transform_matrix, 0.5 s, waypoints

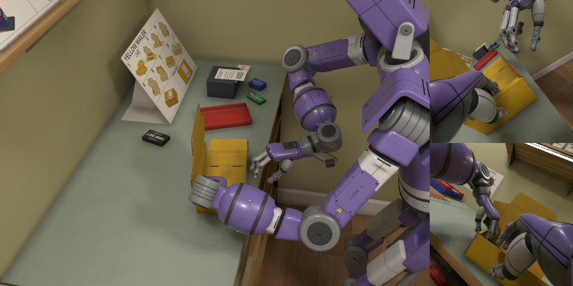R 389 67 908, 52 23 -83, 78 28 56, 38, tips 15 20 125, 24 73 125, 6 73 125, -10 40 66. L 500 164 864, 3 -16 -99, -9 98 -16, 4, tips 15 -48 122, 24 -67 124, 6 -66 124, -10 -43 54. Base. Camera 230 1201 1921, 20 -76 -61, -97 -23 -4
right matrix: -0.356 0.778 0.517 0.389 0.934 0.277 0.226 0.067 0.033 0.563 -0.826 0.908; gripper: 0.038; thumb: 0.015 0.020 0.125; index: 0.024 0.073 0.125; middle: 0.006 0.073 0.125; ring: -0.010 0.040 0.066
left matrix: -0.996 -0.087 0.026 0.500 -0.090 0.984 -0.157 0.164 -0.012 -0.159 -0.987 0.864; gripper: 0.004; thumb: 0.015 -0.048 0.122; index: 0.024 -0.067 0.124; middle: 0.006 -0.066 0.124; ring: -0.010 -0.043 0.054
base: 0.000 0.000 0.000

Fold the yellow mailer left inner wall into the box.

right matrix: -0.369 0.733 0.571 0.399 0.929 0.290 0.228 0.096 0.002 0.615 -0.789 0.864; thumb: 0.015 0.021 0.125
left matrix: -0.996 -0.086 0.015 0.500 -0.087 0.984 -0.154 0.164 -0.001 -0.154 -0.988 0.863; gripper: 0.000; thumb: 0.017 -0.071 0.110; index: 0.022 -0.051 0.119; middle: 0.006 -0.054 0.119; ring: -0.010 -0.042 0.056
